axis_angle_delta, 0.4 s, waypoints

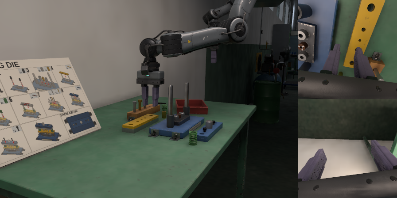R 245 -306 1067, 0 0 -100, 0 100 0, 94. L 429 550 945, 1 1 -100, 99 -16 1, 31. Base. Camera 139 1605 1160, 27 -95 -18, -96 -27 0

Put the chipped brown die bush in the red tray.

right position: -0.1 0.0 0.0
left position: -9.9 -0.6 1.0; rotation: 0.01 0.07 1.00 4.9
base: 0.0 0.0 0.0
